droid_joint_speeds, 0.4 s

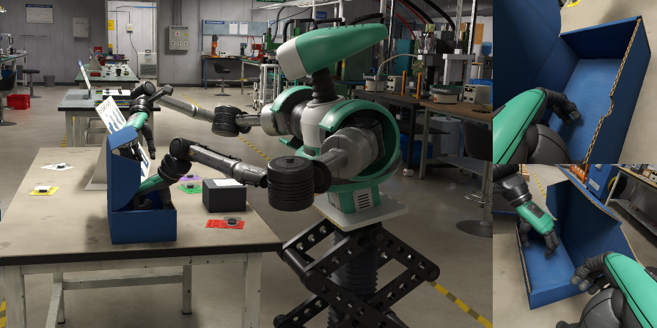R joints 84 56 -53 89 110 -78 -12, 553 -191 154, -26 28 -92, 65 76 5, 52, tips 15 13 124, 21 80 125, 4 80 125, -13 81 121, -27 83 109. L joints 90 41 -79 107 62 -62 30, 556 35 33, 0 1 -100, -79 62 0, 52, tips 15 -13 124, 24 -81 125, 6 -80 125, -10 -40 66, -22 -39 59. Torso joints 155. Base. Camera 706 1524 494, -25 -95 -20, -97 25 3

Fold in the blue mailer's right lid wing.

[0.00, 0.00, 0.00, 0.00, 0.00, 0.00, 0.00, 0.46, 0.000, 0.000, 0.000, 0.000, 0.000, 0.000, 0.000, 0.000, 0.000, 0.000, 0.000, 0.000, 0.000, 0.000, 0.000, -0.04, 0.00, -0.02, -0.01, -0.04, 0.04, 0.00, 0.45, 0.000, 0.000, 0.000, 0.000, 0.000, 0.000, 0.000, 0.000, 0.000, 0.000, 0.000, 0.000, 0.000, 0.000, 0.000, 0.000, 0.000, 0.000, 0.000]
